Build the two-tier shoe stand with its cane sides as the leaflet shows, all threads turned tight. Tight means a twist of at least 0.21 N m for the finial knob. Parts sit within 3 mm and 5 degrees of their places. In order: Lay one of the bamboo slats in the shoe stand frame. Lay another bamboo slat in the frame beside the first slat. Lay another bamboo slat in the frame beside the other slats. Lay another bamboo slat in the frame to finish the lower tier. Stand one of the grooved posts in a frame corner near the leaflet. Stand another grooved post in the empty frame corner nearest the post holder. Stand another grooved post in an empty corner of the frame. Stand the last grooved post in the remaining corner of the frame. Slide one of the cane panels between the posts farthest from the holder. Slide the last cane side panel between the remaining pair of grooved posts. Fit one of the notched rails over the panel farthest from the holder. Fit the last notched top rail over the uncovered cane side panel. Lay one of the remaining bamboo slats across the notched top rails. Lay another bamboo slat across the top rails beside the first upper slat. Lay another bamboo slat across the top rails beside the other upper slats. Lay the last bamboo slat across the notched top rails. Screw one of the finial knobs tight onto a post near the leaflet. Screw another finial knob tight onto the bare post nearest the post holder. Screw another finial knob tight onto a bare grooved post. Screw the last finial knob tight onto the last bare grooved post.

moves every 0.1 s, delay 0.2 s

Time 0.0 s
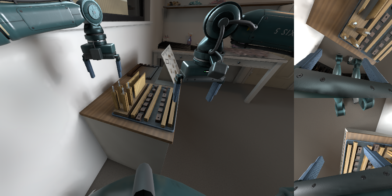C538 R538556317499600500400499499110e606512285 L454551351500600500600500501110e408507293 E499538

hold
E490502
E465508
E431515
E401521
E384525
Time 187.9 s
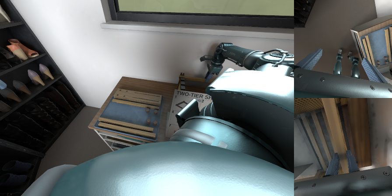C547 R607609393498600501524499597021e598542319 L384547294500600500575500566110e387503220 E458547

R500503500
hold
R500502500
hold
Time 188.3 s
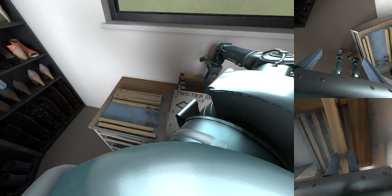C547 R607610393498600501524499597021e598542319 L384547294500600500575500566110e388503220 E458547

hold
R500500500
R500497500
R501497500
R502498500
R501500500
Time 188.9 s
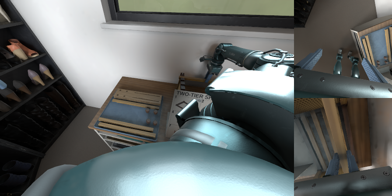C547 R607609393498600501524499597021e598542319 L384547294500600499575500566110e387503220 E458547

R500501500
R500502500
R501503500
R500503500
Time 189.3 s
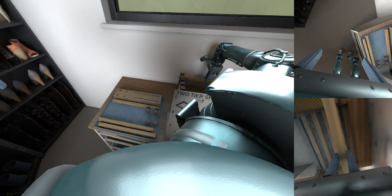C547 R607609393498600501524499597021e598542319 L384547294500600500575500566110e387503220 E458547

hold
hold
hold
hold
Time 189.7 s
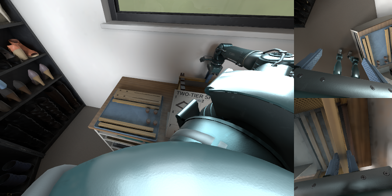C547 R607610393498600501524499597021e598542320 L384547294500600500575500566110e388503220 E458547

R500500500
R500497500
hold
R499498500
R499500500
R500501500
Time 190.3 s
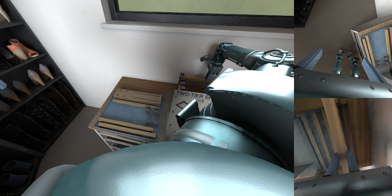C547 R607609393498600501524499597021e598542319 L384547294500600500575500566110e387503220 E458547

R500502500
R500503500
hold
R500502500
